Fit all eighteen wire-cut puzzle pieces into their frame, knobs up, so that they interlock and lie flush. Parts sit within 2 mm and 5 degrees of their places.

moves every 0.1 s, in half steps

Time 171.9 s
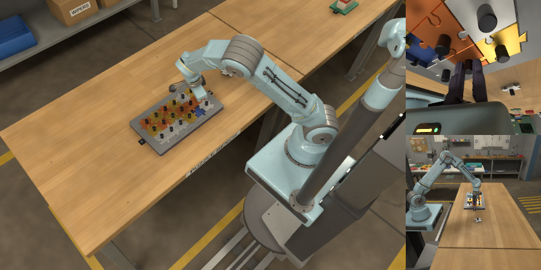C557 R496755466516598507459500591013e528653416

R500498500500500500500
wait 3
R500500500500500500513
hold
hold
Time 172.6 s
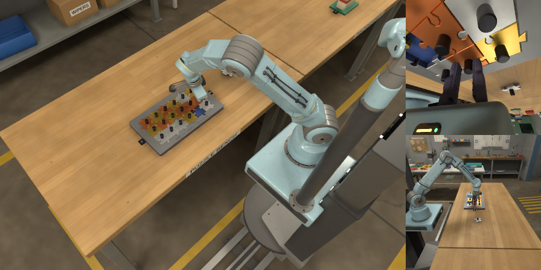C557 R496755466516598507459500591025e528653416

hold
hold
R499490501
R501476504
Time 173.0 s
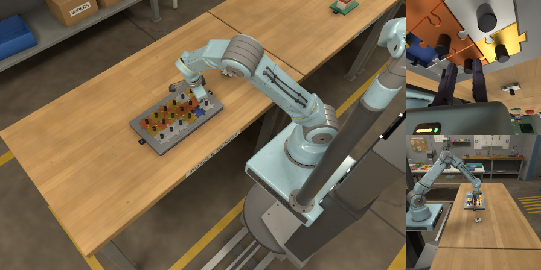C557 R496754466516598507459500591026e528652415

R510458515
R523446531497498503500
R539452552497496506500
R553472566496496507500
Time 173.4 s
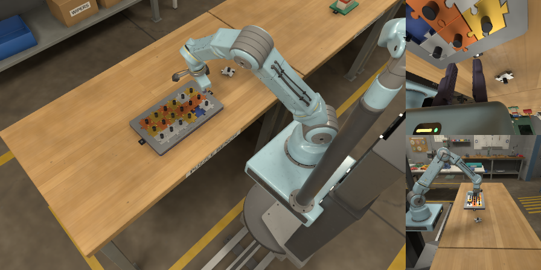C557 R501744472513599506458500591026e535646419

R559490574494496509500
R562498577496498510500
R560500573496498510500
R560500573494496509500
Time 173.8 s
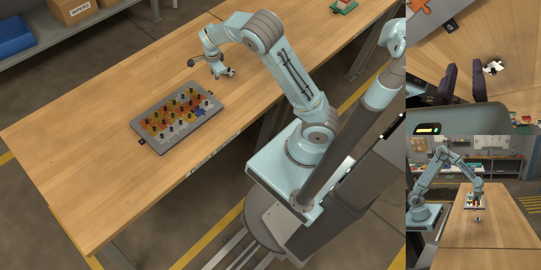C557 R514743489506600503456500590026e543643432

R562502574494496509500
R557504570496496507500
R547508560497498506500
R539514549
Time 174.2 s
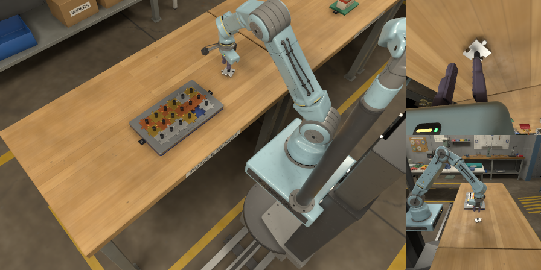C557 R526744504501600500453500588026e549644445

R526516531499500501500
R513514515
R506510506
hold
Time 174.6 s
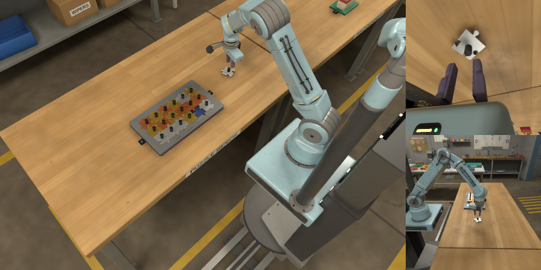C557 R530747509500600499453501588026e550646449

hold
R500500500
hold
R499506501
R497514500
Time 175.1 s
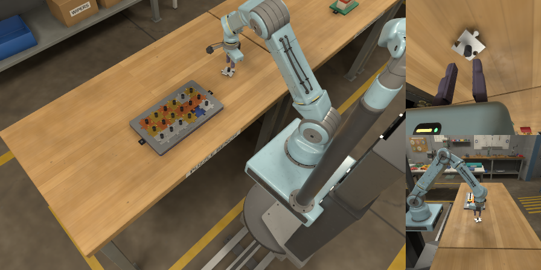C557 R530748509500600500453500588026e550646450

R497524500
R497530500
R499532499
R500532494
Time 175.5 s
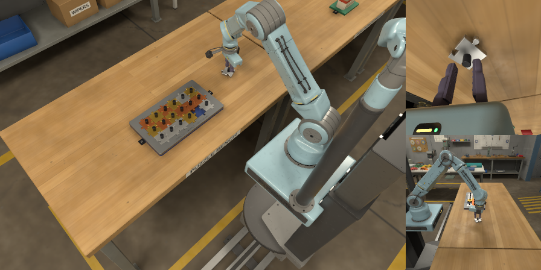C557 R530754509500600500453500588026e548649452

R503524494
R503516494500500500474
hold
R501502499
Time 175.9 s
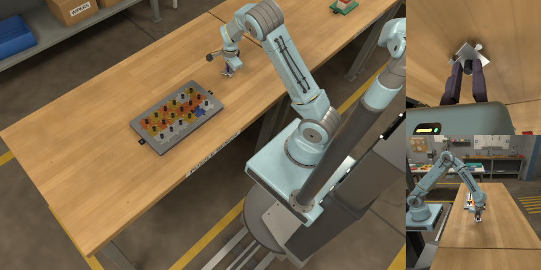C557 R530757508500600500453500588014e547650453

hold
hold
hold
R500500500
R500488500
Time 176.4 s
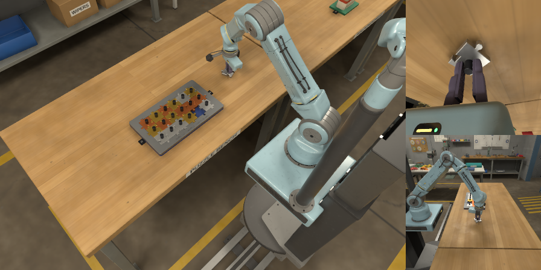C557 R530757508500600500453500588013e547650453

R500472500500498500500
R494452492500486500500
R487440479500470500500
R483446469500458500500
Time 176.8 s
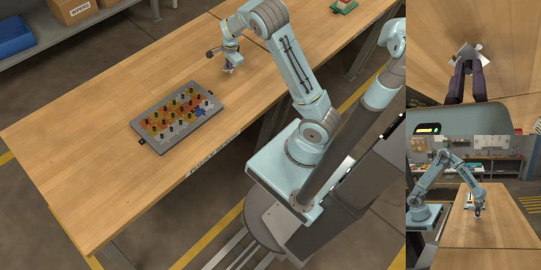C557 R529748505500600500443500582013e550645448

R481464465500450500500
R478480462500444500500
R477486461500444500500
R477490461499444501500
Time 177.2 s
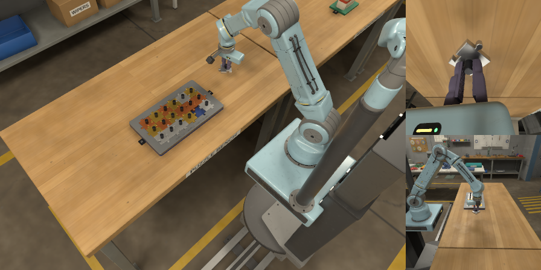C557 R525743497500600501415500553013e554640443

R477494458497442500500
R478498456499444499500
R476498456500444500500
R477498458500444500500
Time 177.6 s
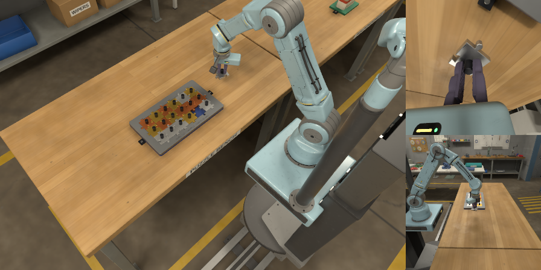C557 R520742488500600500401500512013e556637441

R478498459500444500500
R477498458499444501500
R477498458499444501500
R478500459500446500500
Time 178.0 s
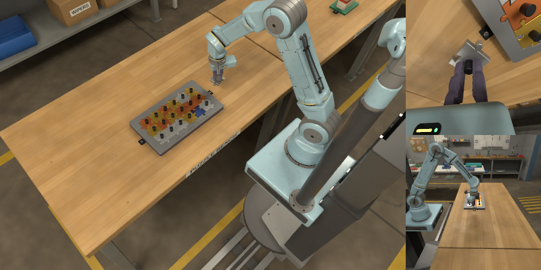C557 R515742479500600500405500469013e558636439

R477500458500444500500
R477498458500444500500
R477498458500444500500
R477498458500444500500
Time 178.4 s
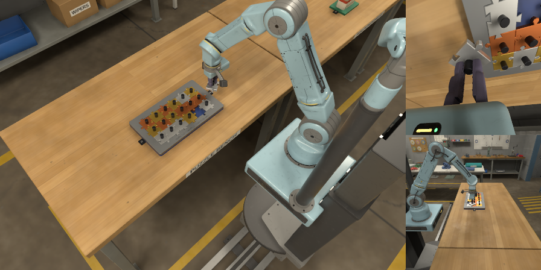C557 R510742469500600500426500433013e558635437

R477498458500444500500
R478498459499444501500
R478500456499444501500
R477500458500444500500
